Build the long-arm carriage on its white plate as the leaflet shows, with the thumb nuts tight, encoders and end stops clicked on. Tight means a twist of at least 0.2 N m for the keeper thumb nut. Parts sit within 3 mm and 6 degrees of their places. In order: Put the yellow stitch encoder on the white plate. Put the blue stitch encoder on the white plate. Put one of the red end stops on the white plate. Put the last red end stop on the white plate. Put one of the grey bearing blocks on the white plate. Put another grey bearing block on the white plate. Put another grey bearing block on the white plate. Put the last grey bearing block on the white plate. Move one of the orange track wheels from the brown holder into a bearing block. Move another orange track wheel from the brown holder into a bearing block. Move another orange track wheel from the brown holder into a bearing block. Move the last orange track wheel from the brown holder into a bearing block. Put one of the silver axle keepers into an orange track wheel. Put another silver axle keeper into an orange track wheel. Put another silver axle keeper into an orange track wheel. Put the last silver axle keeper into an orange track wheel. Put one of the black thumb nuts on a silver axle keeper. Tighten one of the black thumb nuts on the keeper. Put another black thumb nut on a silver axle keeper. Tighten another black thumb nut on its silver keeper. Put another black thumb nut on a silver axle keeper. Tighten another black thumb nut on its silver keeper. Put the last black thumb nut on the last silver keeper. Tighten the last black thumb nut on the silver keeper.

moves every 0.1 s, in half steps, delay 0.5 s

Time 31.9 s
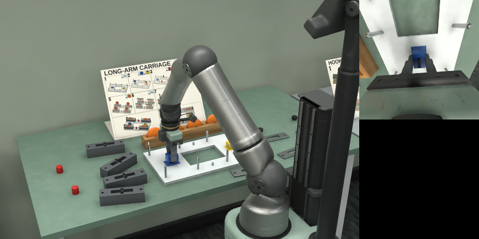C526 R487729633499600500541500409029e512611569

hold
R498502499499500502500
R498504499
R500508500
R500512500
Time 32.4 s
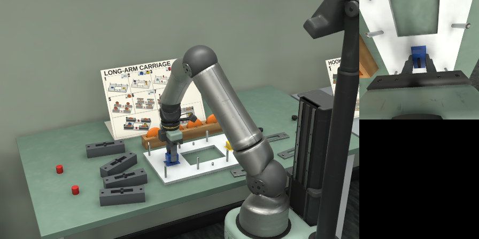C526 R487728632500600500541500409029e512611569

hold
hold
hold
R500508500
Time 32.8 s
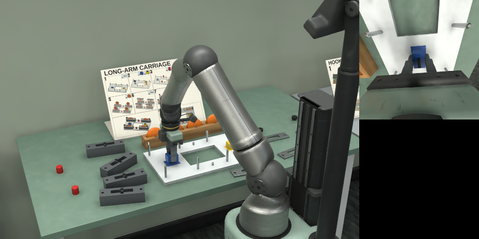C526 R487729632499600499541500409029e512610569

R500516500e486508503
R500512500e488506502
hold
hold
